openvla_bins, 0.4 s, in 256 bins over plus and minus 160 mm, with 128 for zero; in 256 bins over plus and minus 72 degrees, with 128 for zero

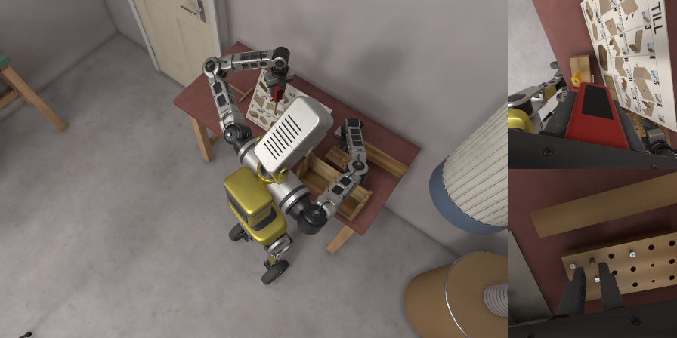R 449 -111 1710, 2 44 90, 77 57 -29, 18. L 103 -338 1469, -1 43 90, 94 -32 16, 42. Base. Camera 1580, -2 -43 -90

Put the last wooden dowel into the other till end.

129 128 130 128 128 128 42 128 128 128 128 128 128 74 128 128 128
